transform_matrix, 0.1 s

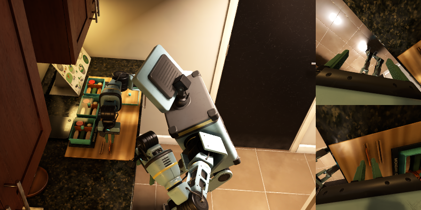R 481 -6 79, 0 0 -100, 98 -21 0, 19. L 343 318 208, 0 0 -100, 35 -94 0, 110. Base. Camera 519 1207 1446, -17 -72 -67, -98 18 6
right matrix: 0.215 0.977 0.003 0.481 0.977 -0.215 0.001 -0.006 0.002 0.003 -1.000 0.079; gripper: 0.019
left matrix: 0.939 0.345 0.005 0.343 0.345 -0.939 0.000 0.318 0.004 0.002 -1.000 0.208; gripper: 0.110
base: 0.000 0.000 0.000

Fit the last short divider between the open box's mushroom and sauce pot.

right matrix: 0.206 0.979 0.003 0.480 0.979 -0.206 0.001 -0.007 0.001 0.002 -1.000 0.062
left matrix: 0.939 0.345 0.004 0.343 0.345 -0.939 0.000 0.318 0.004 0.002 -1.000 0.208
